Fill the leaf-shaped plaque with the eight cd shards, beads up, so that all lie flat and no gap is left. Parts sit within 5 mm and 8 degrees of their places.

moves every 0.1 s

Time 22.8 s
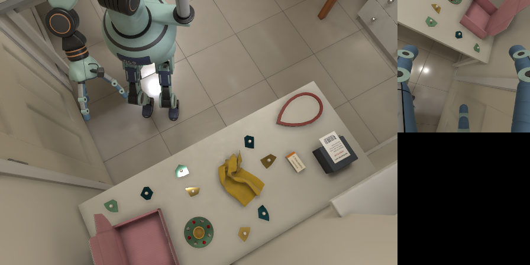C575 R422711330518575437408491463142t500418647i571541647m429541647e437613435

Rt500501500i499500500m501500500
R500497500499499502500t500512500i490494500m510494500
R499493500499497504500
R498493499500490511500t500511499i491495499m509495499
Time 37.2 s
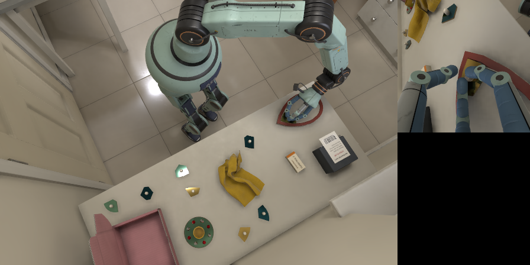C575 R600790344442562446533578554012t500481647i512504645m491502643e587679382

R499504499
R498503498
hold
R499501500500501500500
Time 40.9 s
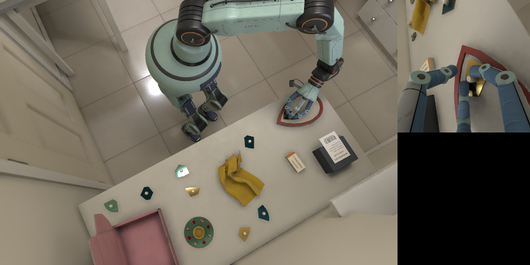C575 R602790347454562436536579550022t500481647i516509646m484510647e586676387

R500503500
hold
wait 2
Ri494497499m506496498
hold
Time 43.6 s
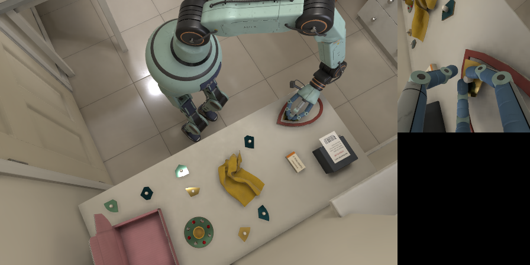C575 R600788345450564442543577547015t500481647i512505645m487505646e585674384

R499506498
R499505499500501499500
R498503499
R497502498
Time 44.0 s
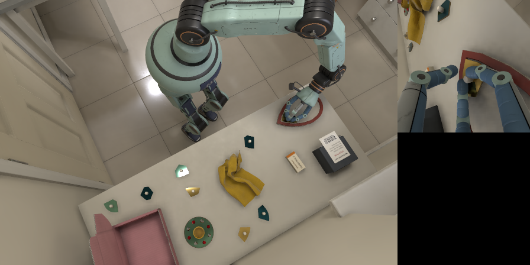C575 R599790344449564443545576546015t500481647i512505645m487505646e586675383

hold
hold
hold
Ri503502500m497502500
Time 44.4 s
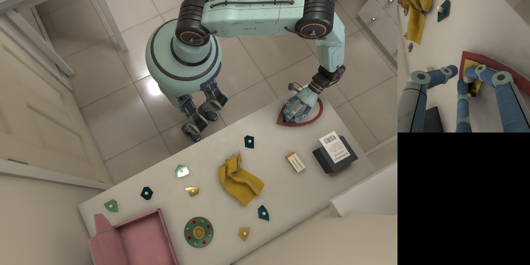C575 R599790344449564443545576546015t500481647i512505645m488505645e585675383

hold
Ri503502500m497502500
Ri503502499m497502499
Ri504503500m497502500
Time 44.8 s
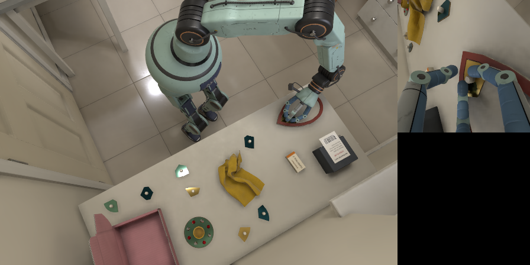C575 R599790344449564443545576546020t500481647i516507644m484507645e585675383

Ri502503501m499502501
Ri500501502
hold
Ri499500501
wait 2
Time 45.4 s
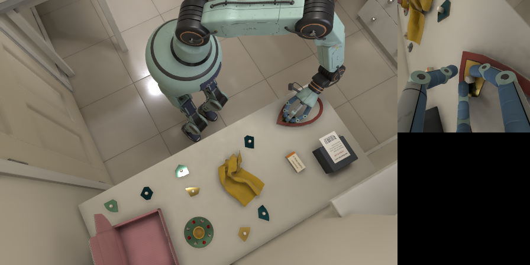C575 R599790344449564443545576546022t500481647i517509646m483509646e585675383

R500495500
R498488498500501499500
R489481491501505498500
R479477483502511497500
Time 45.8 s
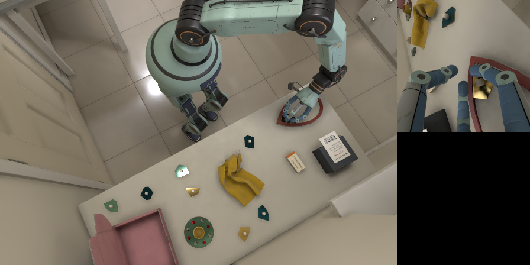C575 R596784341447566446549575545022t500481647i517509646m483509646e583670381

R468483472503517497500
R458492463504522497500
R455500461503524497500
R457505464503524497500
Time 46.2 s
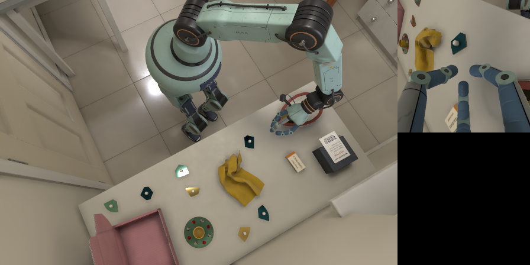C575 R578782327437571469565570529022t500481647i517509646m483509646e575664366

R466508472502519498500
R477508481501513498500
R488507489501508499500
R495506495
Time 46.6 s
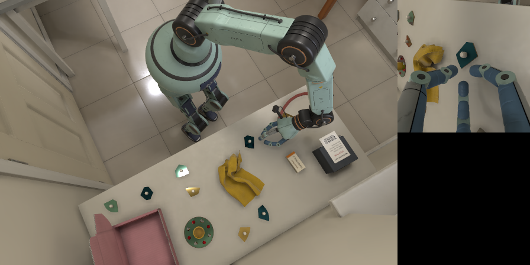C575 R569785320434573482571568519022t500481647i517509646m483509646e570665355

R499504498
R500502500500500500500
R500500500
hold
R499500500
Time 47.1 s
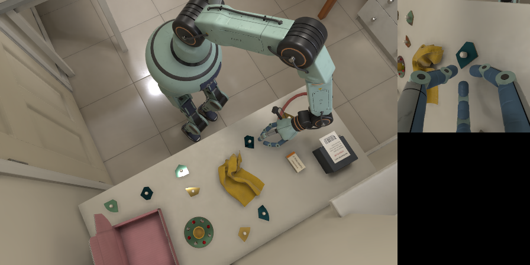C575 R569786319434573483571568519022t500481647i517509646m483509646e570666354

R493502500
R485504500
R475507499500499500500
R470511499500498500500
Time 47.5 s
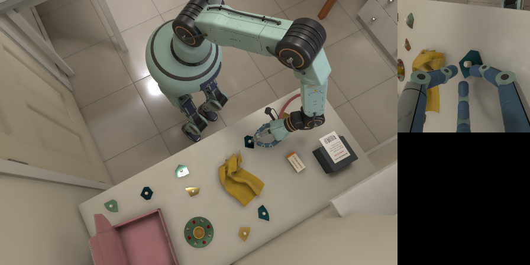C575 R561788319434573482571568519022t500481647i517509646m483509646e568665353

R476513499
R487512500
R495509500
R498506500
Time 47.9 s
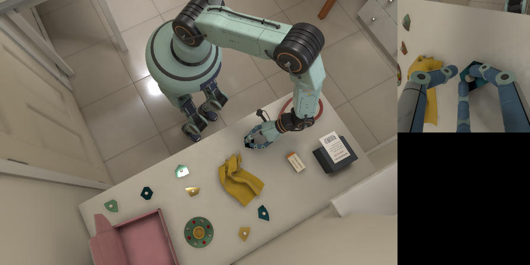C575 R555793319434573482570568520022t500481647i517509646m483509646e568667351

hold
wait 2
Ri494497498m506497498
hold
hold
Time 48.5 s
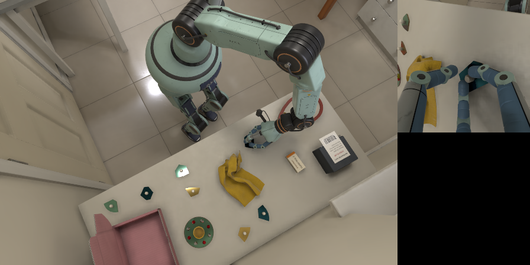C575 R555793319434573482570568520018t500481647i514508645m487507645e568667350

Ri495497498m505498498
Ri494498498m506498499
hold
Rm505499499
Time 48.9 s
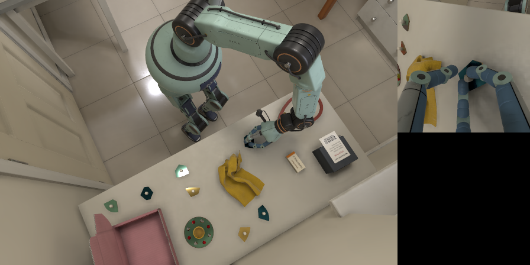C575 R555793319434573482570568520016t500481647i513506645m487506646e568667350

hold
hold
R500493500
R500486500
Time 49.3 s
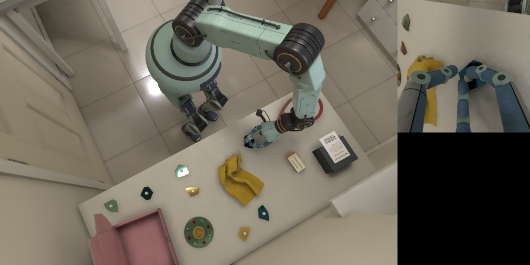C575 R555792319434573482570568520016t500481647i513506645m487506646e567666351

R500480500
R500479500
R500487500
R500496500
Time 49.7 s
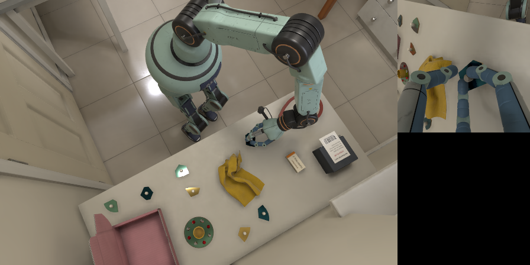C575 R555784319435573481571568520015t500481647i513506645m487506646e565660352

hold
hold
R503496502499503499500
R507493505497508497500
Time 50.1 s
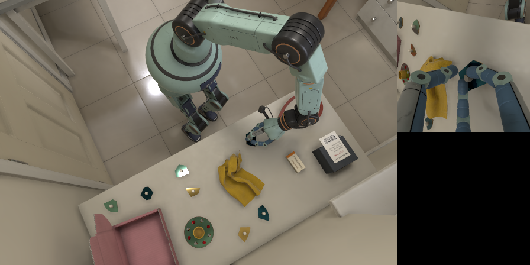C575 R556783320435574483572568517015t500481647i513506645m487506646e565660353

R515492510495519493500
R524492515494529489500
R529494518494535489500
R532495520496537489500
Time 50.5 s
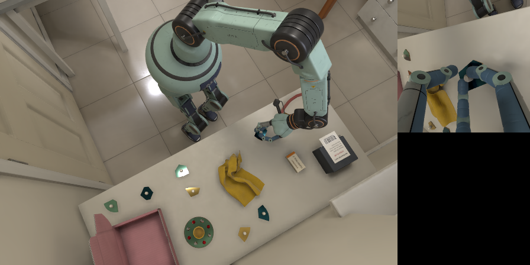C575 R567781327442582503579557477015t500481647i513506645m487506646e563657353

R534496521498537490500
R534496522500538492500
R535498523502538494500
R536499523504538495500
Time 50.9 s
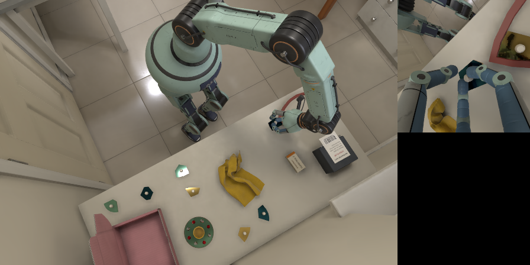C575 R583779338461587530560549437015t500481647i513506645m487506646e563657352

R534500523506538497500
R533502522508538498500
R532504521510538500500
R530506520512536502500
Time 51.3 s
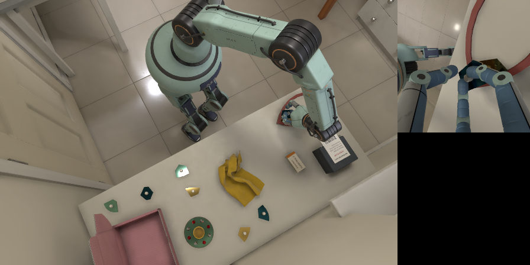C575 R598780348485582556518558420015t500481647i513506645m487506646e563661349

R525509517512532504500
R519511513511526504500
R511511508507515502500
R505509503503506501500
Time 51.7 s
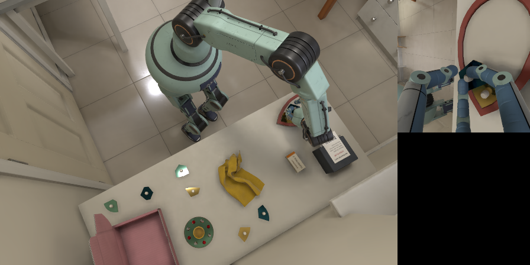C575 R605784353500574567492567426015t500481647i513506645m487506646e565668345

R502504501501502500500
hold
R499500500
hold
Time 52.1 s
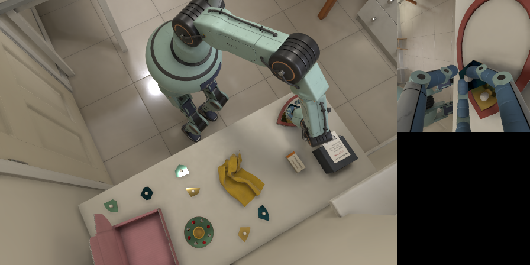C575 R606785353501573568490568427015t500481647i513506645m487506646e565669345

hold
hold
R500503501
R500507502501499500500
R501508502
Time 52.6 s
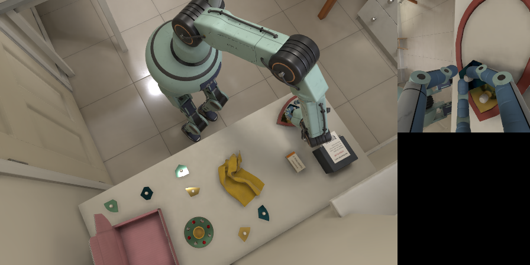C575 R606787354500573569491568428015t500481647i513506645m487506646e565671345

R501506501
R500505501
R500505500
R500505500
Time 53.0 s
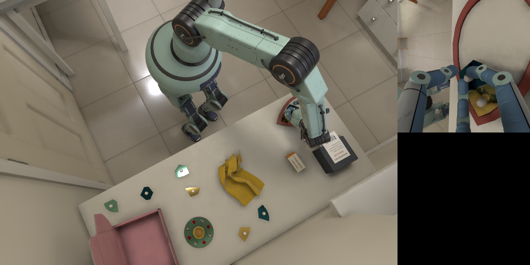C575 R606789354500573569491569428015t500481647i513506645m487506646e566673344

R500504500
R499502500
R497501499
hold
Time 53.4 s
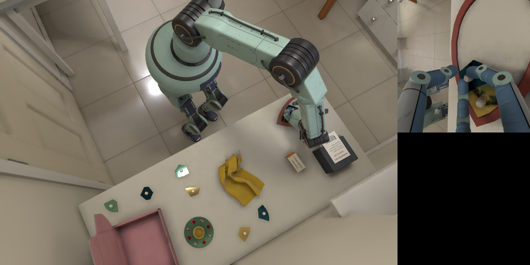C575 R605790354500573569491569428015t500481647i513506645m487506646e566673344

hold
hold
Ri503502500m497502500
hold
Ri503502500m497502500
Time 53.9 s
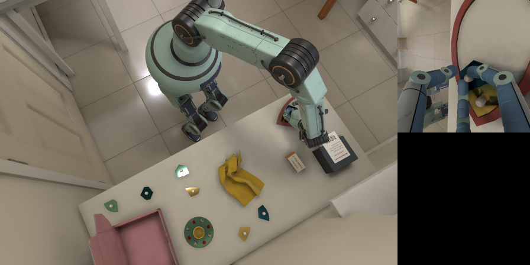C575 R605790354500573569491568428017t500481647i514507645m486507646e566673344

Ri503502499m497502499
Ri502502500m498502500
Ri501501501
Rm500501501
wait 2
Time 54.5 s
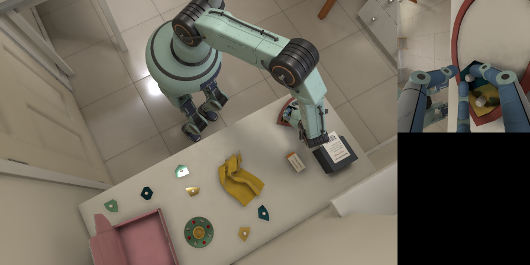C575 R605790354500573569491568428023t500481647i517509646m483509646e566673344

hold
R499495500500501499500
R495490498500502499500
R480486492504510499500
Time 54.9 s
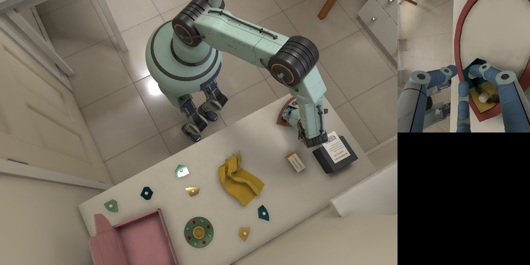C575 R603787353503572569489569428022t500481647i517509646m483509646e565671344

R464485487508520500500
R451488481511528500500
R443492478513533500500
R439495477513536500500
